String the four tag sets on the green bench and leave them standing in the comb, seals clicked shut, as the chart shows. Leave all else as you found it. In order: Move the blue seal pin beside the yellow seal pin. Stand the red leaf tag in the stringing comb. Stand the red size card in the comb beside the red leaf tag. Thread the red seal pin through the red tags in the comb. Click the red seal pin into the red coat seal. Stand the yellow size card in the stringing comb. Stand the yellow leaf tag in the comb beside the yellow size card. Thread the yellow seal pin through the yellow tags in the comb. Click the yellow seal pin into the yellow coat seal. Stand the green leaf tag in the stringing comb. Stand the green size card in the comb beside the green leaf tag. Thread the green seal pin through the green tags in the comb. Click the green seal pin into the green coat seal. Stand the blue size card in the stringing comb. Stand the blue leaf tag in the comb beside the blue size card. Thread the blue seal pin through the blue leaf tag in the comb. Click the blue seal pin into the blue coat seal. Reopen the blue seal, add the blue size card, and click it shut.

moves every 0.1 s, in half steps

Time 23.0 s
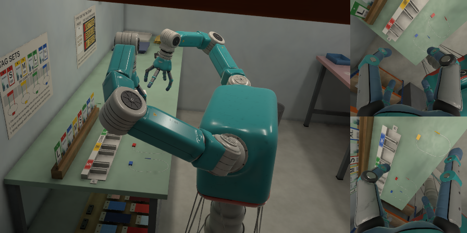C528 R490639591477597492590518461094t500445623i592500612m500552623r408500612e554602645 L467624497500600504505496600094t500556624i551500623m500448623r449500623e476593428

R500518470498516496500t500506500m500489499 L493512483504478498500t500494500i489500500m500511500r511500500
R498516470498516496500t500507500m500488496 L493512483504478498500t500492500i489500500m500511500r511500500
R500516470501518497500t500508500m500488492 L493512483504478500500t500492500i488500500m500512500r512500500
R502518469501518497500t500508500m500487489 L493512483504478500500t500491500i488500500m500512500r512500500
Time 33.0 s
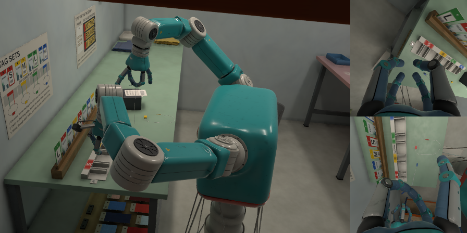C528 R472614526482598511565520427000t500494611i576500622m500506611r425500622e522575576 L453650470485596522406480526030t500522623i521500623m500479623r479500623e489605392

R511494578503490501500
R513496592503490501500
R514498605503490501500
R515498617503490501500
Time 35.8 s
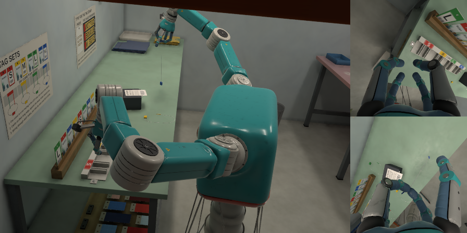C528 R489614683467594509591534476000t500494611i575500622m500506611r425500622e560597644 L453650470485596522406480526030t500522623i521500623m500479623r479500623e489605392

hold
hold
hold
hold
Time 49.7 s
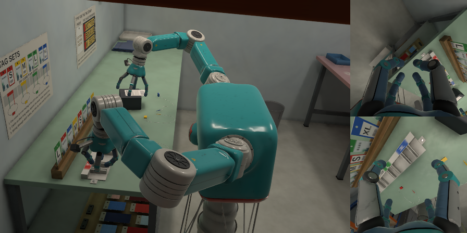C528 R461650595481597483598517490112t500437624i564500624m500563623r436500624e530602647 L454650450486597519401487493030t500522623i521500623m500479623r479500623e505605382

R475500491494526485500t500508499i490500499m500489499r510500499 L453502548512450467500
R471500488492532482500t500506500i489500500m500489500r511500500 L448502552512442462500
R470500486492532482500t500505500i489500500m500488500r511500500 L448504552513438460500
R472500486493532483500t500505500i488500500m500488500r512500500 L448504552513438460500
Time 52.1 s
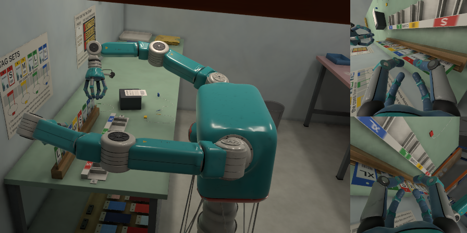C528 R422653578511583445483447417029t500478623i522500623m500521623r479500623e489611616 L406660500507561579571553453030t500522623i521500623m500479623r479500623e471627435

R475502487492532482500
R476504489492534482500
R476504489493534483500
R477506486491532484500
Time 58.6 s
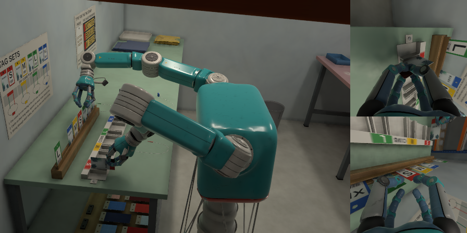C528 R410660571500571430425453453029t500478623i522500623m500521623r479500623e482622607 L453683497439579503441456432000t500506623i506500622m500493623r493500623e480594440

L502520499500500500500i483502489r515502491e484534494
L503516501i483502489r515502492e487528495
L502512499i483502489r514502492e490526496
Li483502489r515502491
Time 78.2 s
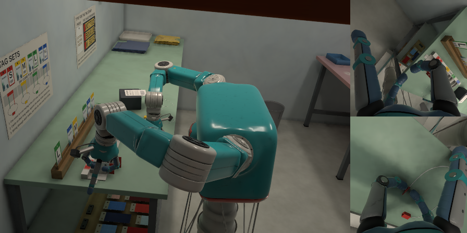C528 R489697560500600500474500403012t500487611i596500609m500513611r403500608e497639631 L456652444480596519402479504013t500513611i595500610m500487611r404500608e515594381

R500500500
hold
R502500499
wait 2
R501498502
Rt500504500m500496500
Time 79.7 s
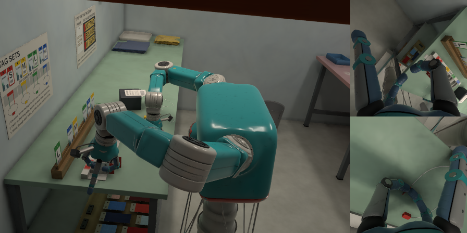C528 R489697560500600500474500403000t500494611i596500609m500507611r404500609e497639632 L456652444480596519402479504013t500513611i595500610m500487611r404500608e515594381

Rt500504497i495500504m500493496r505500504
Rt500504498i495500504m500494497r504500503
Ri495500504r504500503
Ri495500504r505500504
R502496499
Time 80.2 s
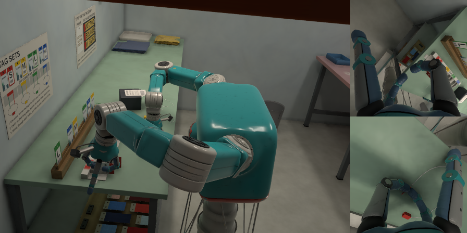C528 R489697560500600500474500403000t500494611i590500614m500506611r408500612e497639632 L456652444480596519402479504013t500513611i595500610m500487611r404500608e515594381

R502478499500506500500i498500502m500494496
R497454499498516496500r505500504
R487424495498540490500t500504497m500493495r506500504
R475400487496562484500t500505496m500492494r506500504
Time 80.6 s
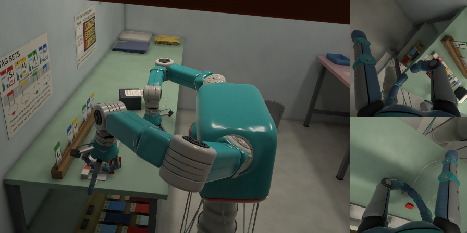C528 R488688559504600499459500409000t500494611i588500616m500506611r413500616e497634632 L456652444480596519402479504013t500513611i595500610m500487611r404500608e515594381

R459380476495570483500t500506496i499500501m500491494r505500503
R447368468494572481500i498500501m500491493r505500503e481434471
R442364461494574481500
R443364463495574483500r505500502
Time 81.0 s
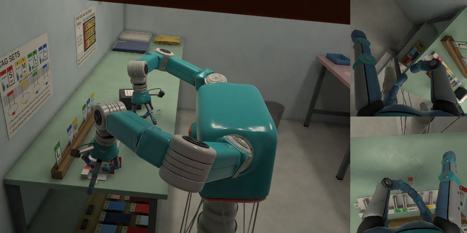C528 R479664554514599490422505438000t500495611i586500617m500506611r418500619e493620626 L456652444480596519402479504013t500513611i595500610m500487611r404500608e515594381

R456368473495572483500i496500502
R471374482495572483500i495500503r503500502e504436479
R485374491495574483500i495500503r503500501
R498374494495574483500i495500502
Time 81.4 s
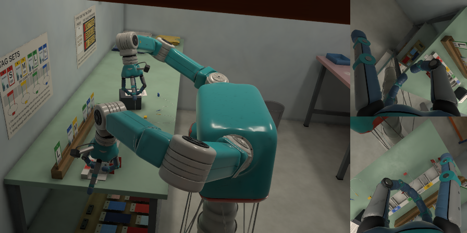C528 R471635548518595476402516488000t500495611i582500619m500506611r422500621e493606621 L456652444480596519402479504013t500513611i595500610m500487611r404500608e515594381

R506376489495572483500
R510380478495572483500
R516402465495574483500i497500501e523442484
R522430454495574483500e525448487
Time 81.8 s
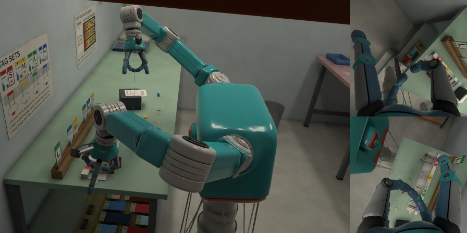C528 R472606543513591461417532546000t500495611i577500621m500506611r425500622e498593617 L456652444480596519402479504013t500513611i595500610m500487611r404500608e515594381

R527458445495574483500e522460491
R531478435494574481500e518466490
R535488422494574481500e516464482
R539492412495574483500e517456469
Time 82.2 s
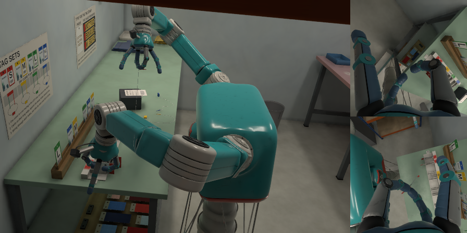C528 R478600530503588453453543577000t500495611i575500621m500506611r425500622e502584614 L456652444480596519402479504013t500513611i595500610m500487611r404500608e515594381

R543496401495574483500e517448454
R545496396493574483500e523442441
R545496401493574483500e530440431
R542496409492574482500e535440424
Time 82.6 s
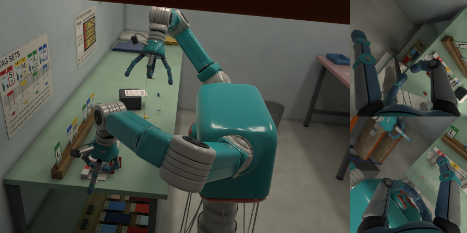C528 R488600506486587452513550586000t500495611i575500621m500506611r425500622e507572601 L456652444480596519402479504013t500513611i595500610m500487611r404500608e514594381

R537496419492574482500e541442422
R532496428494574481500e547448421
R528496438494574481500
R524498449493574483500e541470428
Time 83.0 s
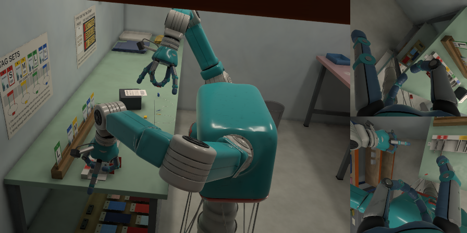C528 R494600491475587458558548566000t500495611i575500621m500506611r425500622e517560583 L456652444480596519402479504013t500513611i595500610m500487611r404500608e514594381

R519500462493574483500e515490437
R514504472493574483500e496504443
R507506482494574481500e497504451
R505506491495568483500e501504461
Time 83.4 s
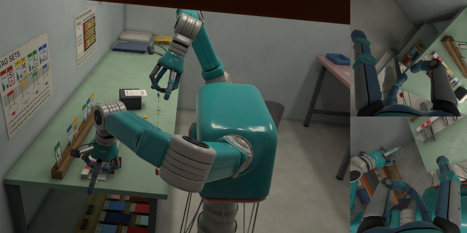C528 R497601483467590472591538514000t500495611i575500621m500506611r425500622e519559570 L456652444480596519402479504013t500513611i595500610m500487611r404500608e515594381

R506502498496542491500
R502500499
hold
hold
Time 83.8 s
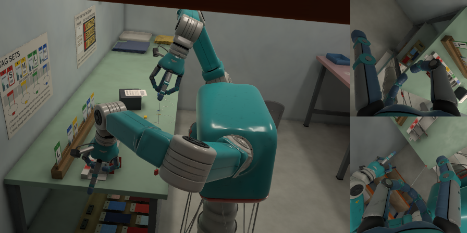C528 R497602483466591477594534496000t500495611i575500621m500506611r425500622e519560567 L456652444480596519402479504013t500513611i595500610m500487611r404500608e515594381

R503498501500500500500
hold
hold
R502496499
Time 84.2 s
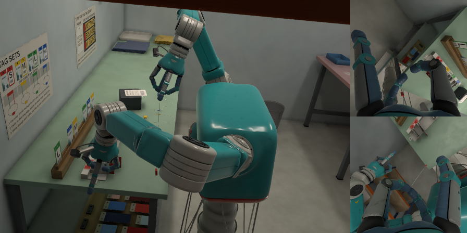C528 R498602483466591477594534496000t500495611i575500621m500506611r425500622e519560568 L456652444480596519402479504013t500513611i595500610m500487611r404500608e515594381

hold
hold
hold
hold
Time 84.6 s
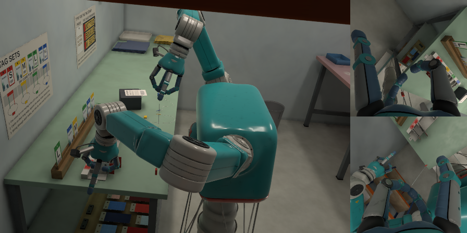C528 R498602483466591477594534496000t500495611i575500621m500506611r425500622e519560568 L456652444480596519402479504013t500513611i595500610m500487611r404500608e515594381

hold
hold
hold
hold
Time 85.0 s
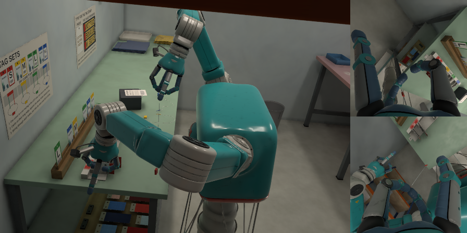C528 R498602483466591477594534496000t500495611i575500621m500506611r425500622e519560568 L456652444480596519402479504013t500513611i595500610m500487611r404500608e515594381

hold
hold
hold
hold
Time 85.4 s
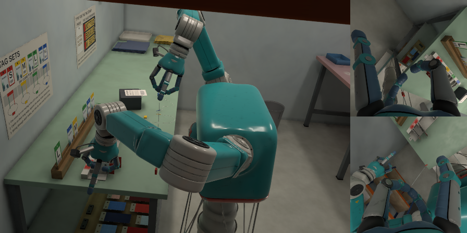C528 R498602483466591477594534496000t500495611i575500621m500506611r425500622e519560568 L456652444480596519402479504013t500513611i595500610m500487611r404500608e515594381

hold
hold
hold
hold
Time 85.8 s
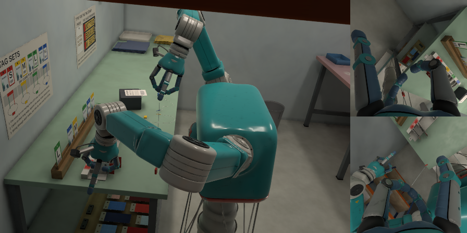C528 R498602483466591477594534496000t500495611i575500621m500506611r425500622e519560568 L456652444480596519402479504013t500513611i595500610m500487611r404500608e515594381

hold
hold
hold
hold
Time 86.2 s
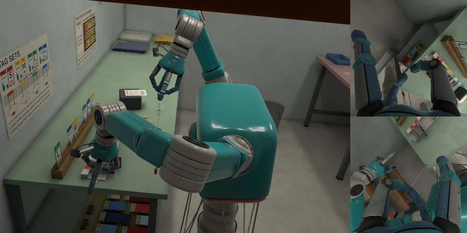C528 R498602483466591477594534496000t500495611i575500621m500506611r425500622e519560568 L456652444480596519402479504013t500513611i595500610m500487611r404500608e515594381

hold
hold
hold
R502502499
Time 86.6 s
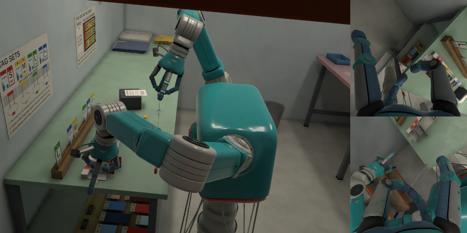C528 R498602483466591477594534496000t500495611i575500621m500506611r425500622e519560568 L456652444480596519402479504013t500513611i595500610m500487611r404500608e515594381

R501524502
R501550502
R499572503
R499586507
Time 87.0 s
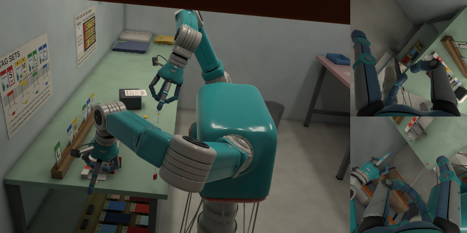C528 R497613484466591477594534496000t500495611i575500621m500506611r425500622e517561568 L456652444480596519402479504013t500513611i595500610m500487611r404500608e515594381

R491582521
R480566541
R470544558501500497500
R465526571503500497500
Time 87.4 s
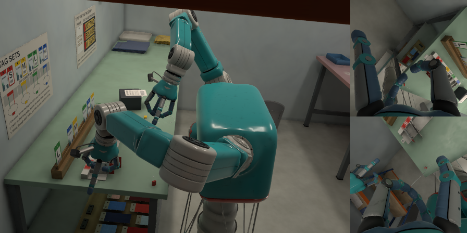C528 R494627490466591477594534496000t500495611i575500622m500506611r425500622e512563575 L456652444480596519402479504013t500513611i595500610m500487611r404500608e515594381

R462518575
R465516576502498499500
R465514571504498498500
R467514566504500498500
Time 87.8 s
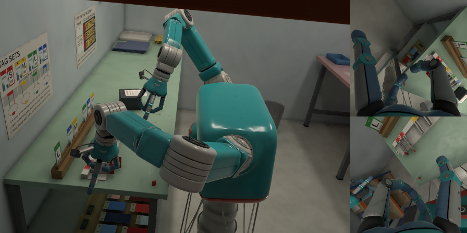C528 R484632508468592478595533498000t500495611i575500622m500506611r425500622e509567590 L456652444480596519402479504013t500513611i595500610m500487611r404500608e515594381

R471512560e499514550
R474510557502500499500e502512547
R475510554504500498500
R474512552
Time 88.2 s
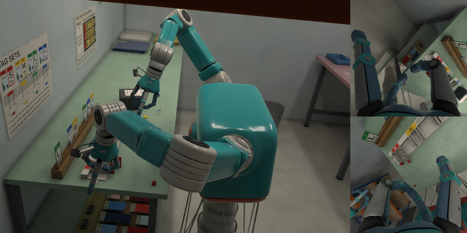C528 R478635521469593480595532498000t500495611i575500622m500506611r425500622e508571601 L456652444480596519402479504013t500513611i595500610m500487611r404500608e515594381

R474512552502500499500
R476510551502500499500
R481506543
R486508528502498499500
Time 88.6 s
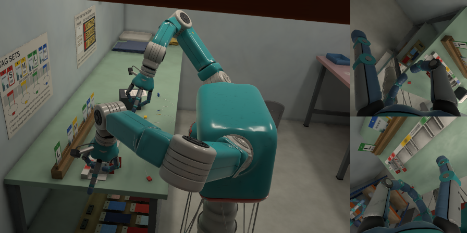C528 R472638532469593481595531499000t500495612i575500622m500506611r425500622e509575610 L456652444480596519402479504013t500513611i595500610m500487611r404500608e515594381

R490524502506498498500
R491546480508498494500
R491566463511496491500
R488580455513496490500e448518424
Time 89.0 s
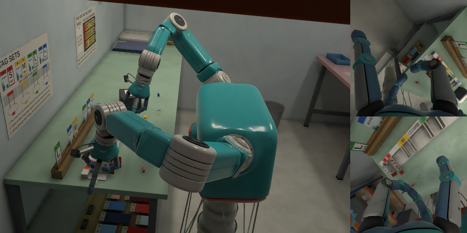C528 R470648529474595486596527503000t500495612i575500622m500506611r425500622e502578604 L456652444480596519402479504013t500513611i595500610m500487611r404500608e515594381

R487590458514496492500
R486594461512496493500
R485596465510496493500
R483596470509498496500
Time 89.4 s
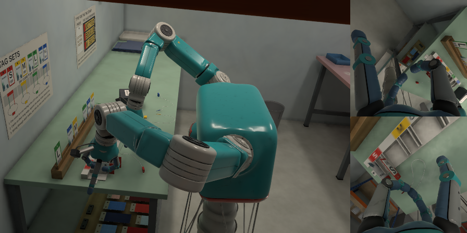C528 R466669520481598495598520508000t500495612i575500622m500506611r425500622e490586587 L456652444480596519402479504013t500513611i595500610m500487611r404500608e515594381

R484592472507498497500
R487584475505498496500
R490560482
R493534490502500499500
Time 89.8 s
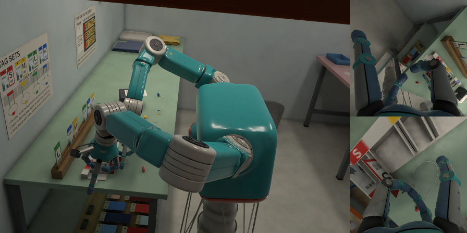C528 R463686515484599498598516510000t500494612i575500622m500506611r425500622e484598576 L456652444480596519402479504013t500513611i595500610m500487611r404500608e515594381

R498514496e498506486
R502502499
R502496499
hold
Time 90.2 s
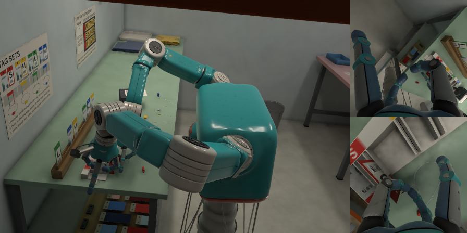C528 R462689514484599499598516510000t500494612i575500622m500506611r425500622e483599574 L456652444480596519402479504013t500513611i595500610m500487611r404500608e515594381

Rt500507494i501500500m500489491r499500500
R497496499t500510492m500485487
R493496499t500510491m500484486
R490498498i499500500
R490498498r501500500
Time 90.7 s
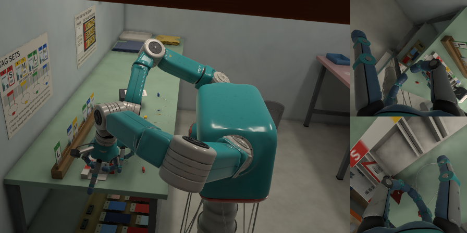C528 R461689514484599499598516510000t500495612i576500621m500506611r424500621e483599574 L456652444480596519402479504013t500513611i595500610m500487611r404500608e515594381

R495498498
hold
R502496495
R502496490
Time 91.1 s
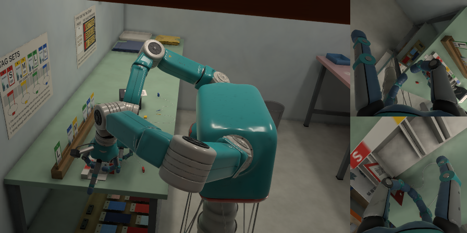C528 R460689513484599499598516510000t500495612i575500621m500506611r425500622e483600574 L456652444480596519402479504013t500513611i595500610m500487611r404500608e515594381

R503498488
R502498490
R501496493
R502496495
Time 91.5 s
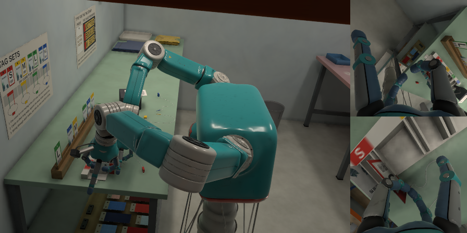C528 R460689511484599499598516510000t500495612i575500621m500506611r425500622e483600572 L456652444480596519402479504013t500513611i595500610m500487611r404500608e515594381

R504498494498508501500
R504498494498516501500
R503498492498516501500
R502496490497514499500
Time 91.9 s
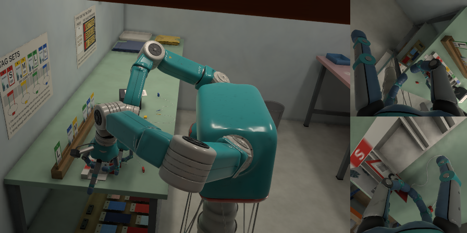C528 R460689509483599499599517501000t500495612i575500621m500506611r425500622e483600570 L456652444480596519402479504013t500513611i595500610m500487611r404500608e515594381

R502496490497510499500
R502498495498506501500
hold
hold
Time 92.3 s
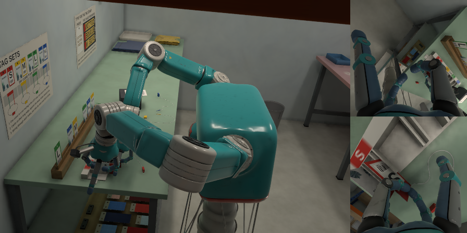C528 R461689508484599499599516495000t500495612i575500621m500506611r425500622e483600569 L456652444480596519402479504013t500513611i595500610m500487611r404500608e515594381

R498492501495498509500 L498506525501498487500
R496486502491498519500t500509493m500486489 L492516553503498471500
R494484500488496527500t500508493m500487490 L486524580504500459500
R493482499485494532500t500508494m500488491 L485530593505498450500
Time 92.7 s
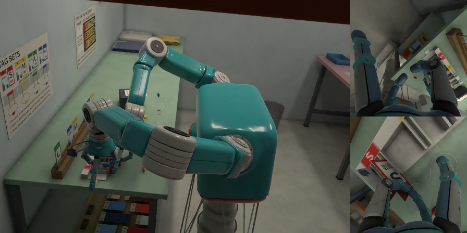C528 R459687508471596492596528496000t500494612i575500621m500506611r425500621e485595571 L454656455499598520400498503013t500513611i595500610m500487611r404500608e502594390

R494482500484494535500t500507494m500489491 L486534599506498448500
R492482501484492535500 L484534602506498448500
R494484500484490535500m500490492 L486534599506498448500
R494484500486490534500 L486534599507498449500
